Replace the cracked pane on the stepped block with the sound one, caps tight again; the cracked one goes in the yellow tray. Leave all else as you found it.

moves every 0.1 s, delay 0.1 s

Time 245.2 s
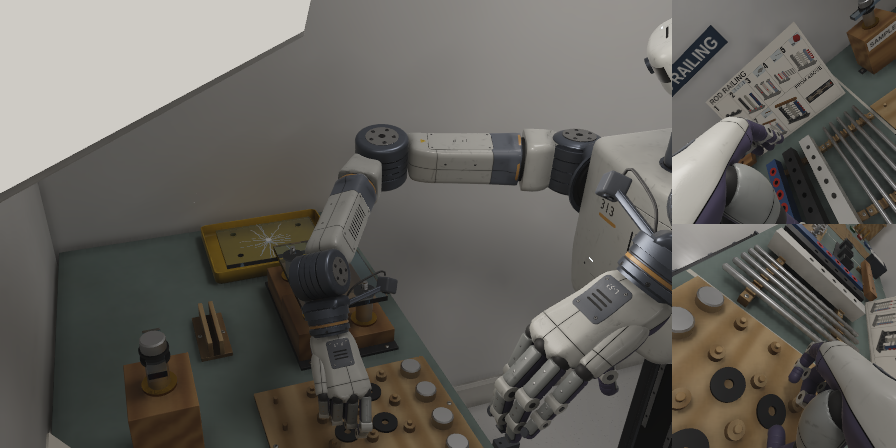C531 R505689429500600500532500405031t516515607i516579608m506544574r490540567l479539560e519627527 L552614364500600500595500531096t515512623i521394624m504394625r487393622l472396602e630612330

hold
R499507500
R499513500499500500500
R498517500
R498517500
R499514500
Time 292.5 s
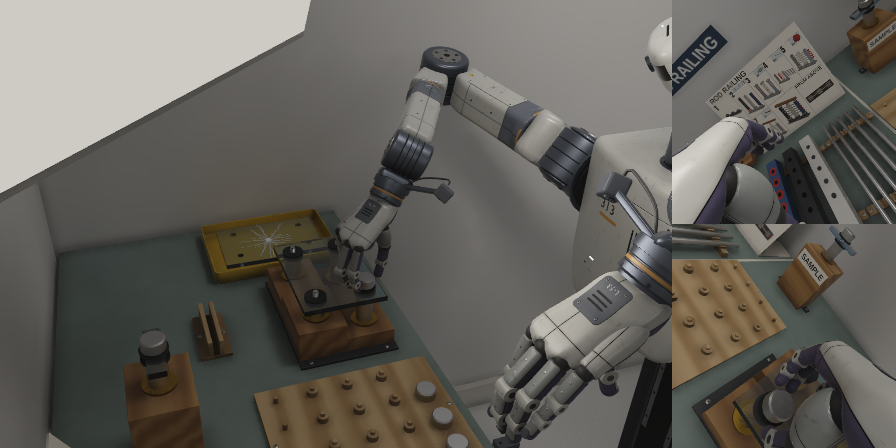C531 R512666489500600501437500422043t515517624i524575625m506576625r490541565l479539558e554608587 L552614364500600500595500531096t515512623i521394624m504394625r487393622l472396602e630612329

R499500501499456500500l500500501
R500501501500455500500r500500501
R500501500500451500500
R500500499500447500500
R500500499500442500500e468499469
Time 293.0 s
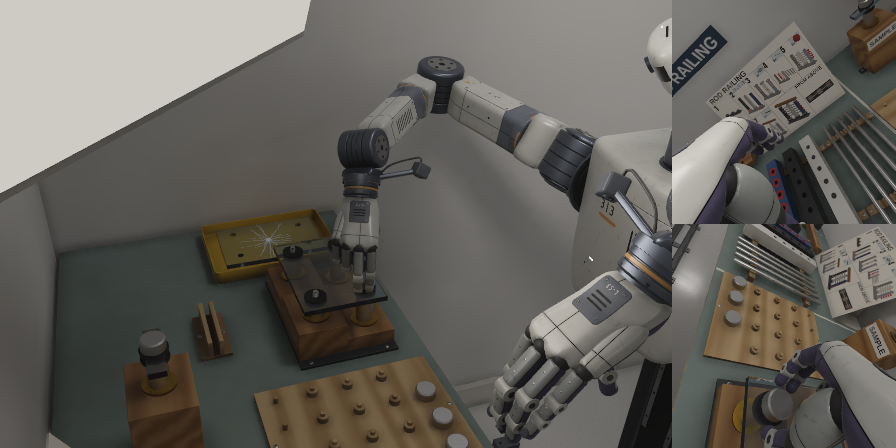C531 R512667490500600500508500400043t515517624i524575625m506576625r490541566l479539559e547612582 L552614364500600500595500531096t515512623i521394624m504394625r487393622l472396602e630612329

R500500500500439500500
R500500499500437500500e464497456
R500500499500437500500
R500500499500436500500e470496452
R500500500501437500500
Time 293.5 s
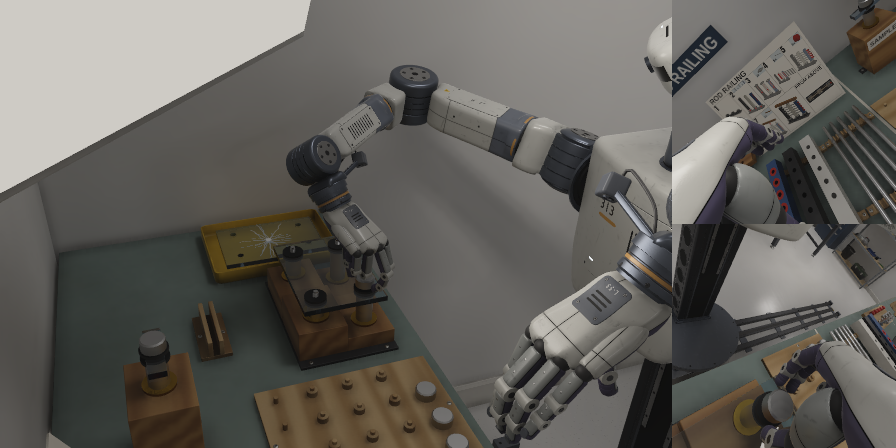C531 R512666489500600499588500453043t515517624i524575625m506576625r490541566l479539559e531612562 L552614364500600500595500531096t515512623i521394624m504394625r487393622l472396602e630612329

R500500501501437501500e479494455
R500500500501437501500e485489460
R500500500501437501500t500511500i500489500m500489500e491474461
R500500500501436501500t500504500i500499500m500499500e496472468
R500500501501450501500t500503500i500498500m500497500
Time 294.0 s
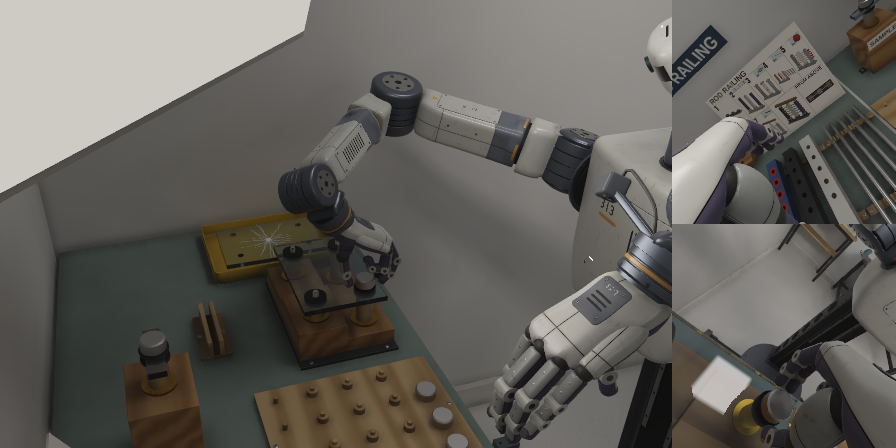C531 R512666489500600499579500561031t515523624i524569625m506570625r490541566l479539559e525604543 L552614364500600500595500531096t515512623i521394624m504394625r487393622l472396602e630612329

R500500501501472500500i500496500m500496500
Ri500496500m500496500
Ri500496500m500496500
Rt500503500i499500500m500499500
R500500499500504500500t501509498i499497499m500497499r500500498l500500499
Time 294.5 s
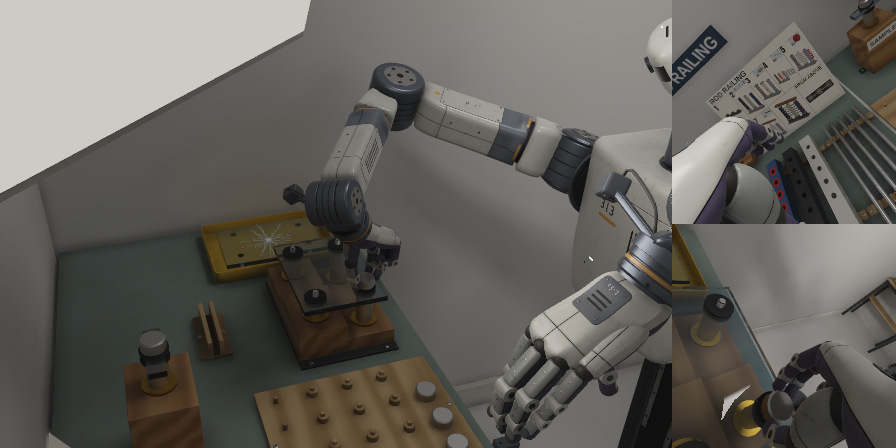C531 R512666490500600500561500579030t515522624i524568625m506568625r490541566l479539559e525603541 L552614364500600500595500531096t515512623i521394624m504394625r487393622l472396602e630612329

R500500499500523500500t501510498m500496499r500500497l501500497e501501505
R500500500500545500500t500510498i500495499m500495498
R500500501500559500500r500500497e507502524
R500500501499562500500t500510498i499494499m500494498r500500497l501500497
R500500500500563501500t502512498i499494499e514504538
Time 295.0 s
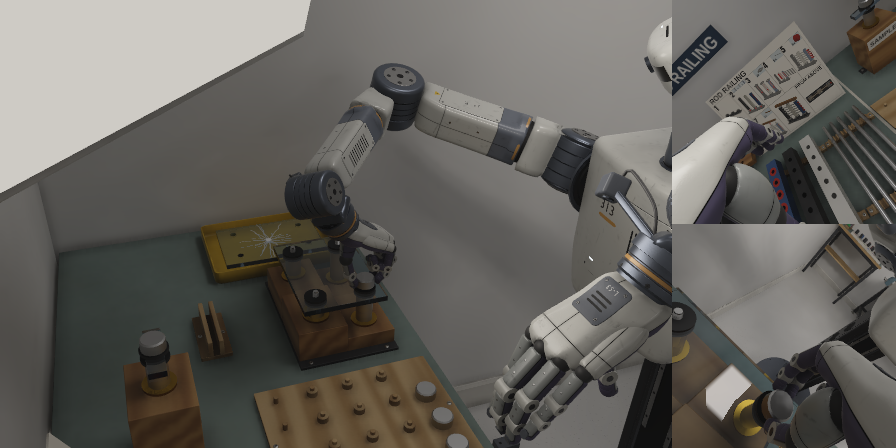C531 R512667490500600500595500533027t514525624i524567625m506567625r490540563l479539557e527604549 L552614364500600500595500531096t515512623i521394624m504394625r487393622l472396602e630612329

R500500500500563500500t503514497i499493498m500493498r500500497e519504544
R500500500500563500500t503515496i499492498m499492497r500500497l500500498
R500500500499562500500t502516496l500500498e528503548
R500500501499562500500r500501497l500501498
R500500501499562500500e536499545
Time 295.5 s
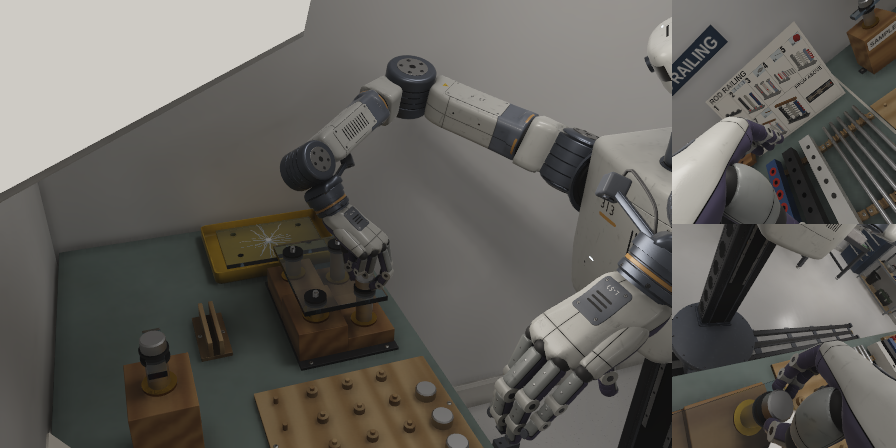C531 R512667490500600500569500427026t515526624i524567625m506567625r491540558l479539553e538606570 L552614364500600500595500531096t515512623i521394624m504394625r487393622l472396602e630612329

R500500500500561500500
R500500500500558500500
R500500500500552501500t502515496r499501499l500501499e528497525
R500499500499545501500
R500499500500541500500
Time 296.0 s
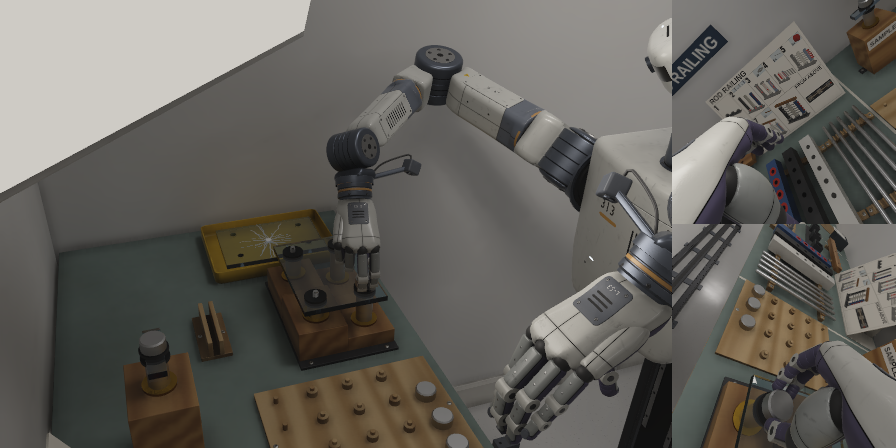C531 R512667490500600500492500400026t515526624i524567625m506567625r490542557l479541551e552605584 L552614364500600500595500531096t515512623i521394624m504394625r487393622l472396602e630612329

R500500500500540500500e510496507
R500500500500540500500e503505503
R500500500500539500500e497510500
R500500500500541500500e490512496
R500500500500546500500e482510488
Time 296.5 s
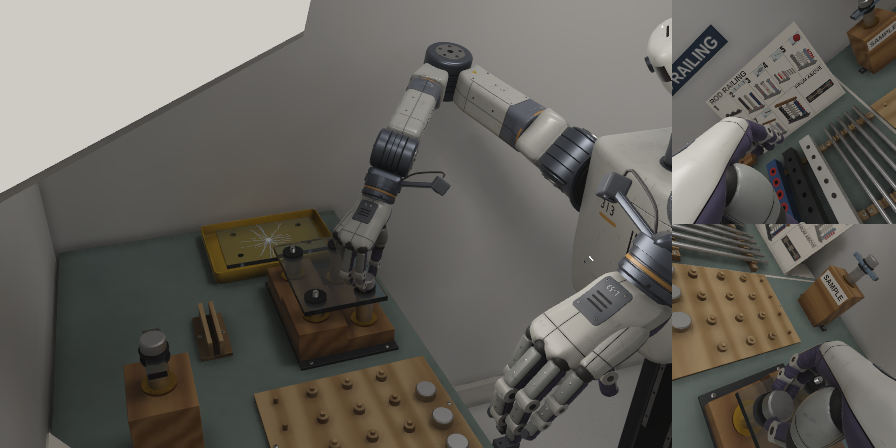C531 R512667490500600500428500430026t515526624i524567625m505567625r490542556l479541551e553607586 L552614364500600500595500531096t515512623i521394624m504394625r487393622l472396602e630612329

R499500500500550500500e474505480
R499500500500555500500
R500500500500559499500
R500500500500562500500e461475442
R500500500501563499500e465474438
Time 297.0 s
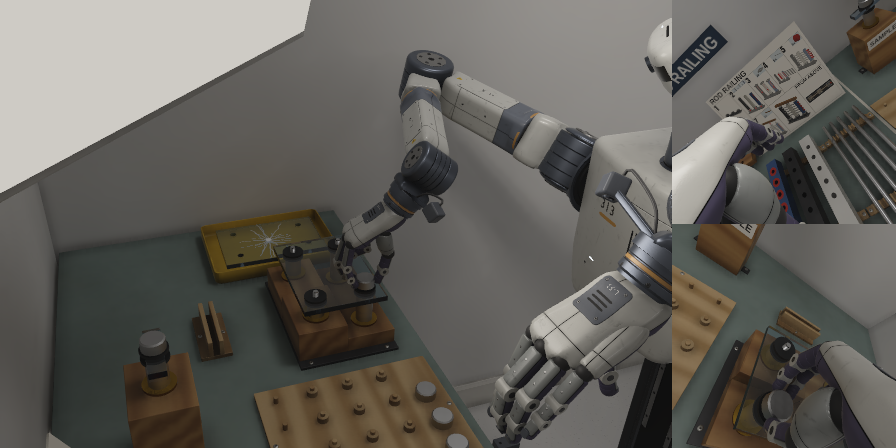C531 R512667489500600499400500504026t515526624i524567625m505567625r490542556l479541551e538604569 L552614364500600500595500531096t515512623i521394624m504394625r487393622l472396602e630612329

R500500500501563499500e471478439
R500500500501563499500e480476442
R500500501501563500500e489472447
R500499501501561500500t502512497i499493498m501494498r500501499l500501500e496471454
R500499500500544500500t501505499i499497499m500498499r500501500l500501500
